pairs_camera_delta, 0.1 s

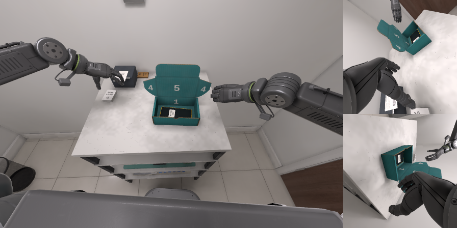R 213 -69 511, 15 -15 98, -98 6 16, 50, tips 13 8 104, 18 70 105, 3 71 105, -10 71 102, -23 72 92. L -259 -123 532, -3 39 92, -96 25 -13, 81, tips 13 9 104, 17 -87 105, 3 -88 105, -10 -88 102, -23 -84 88. Base. Camera 1349, 0 -59 -81

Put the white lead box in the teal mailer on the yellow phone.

R: position x=+0 y=+0 z=+0 grip=+1 thumb thumb_x=+0 thumb_y=+0 thumb_z=+0 index index_x=+0 index_y=-1 index_z=+0 middle middle_x=+0 middle_y=+0 middle_z=+0 ring ring_x=+0 ring_y=+0 ring_z=+0 little little_x=+0 little_y=+0 little_z=+0 | L: position x=-49 y=-9 z=+58 rotation rx=+9.9 ry=+8.2 rz=+9.5 thumb thumb_x=-1 thumb_y=+0 thumb_z=+0 index index_x=+0 index_y=+0 index_z=+0 middle middle_x=+0 middle_y=+0 middle_z=+0 little little_x=+0 little_y=-2 little_z=-2 | base forward=+0 left=+0 turn_left=+0.0
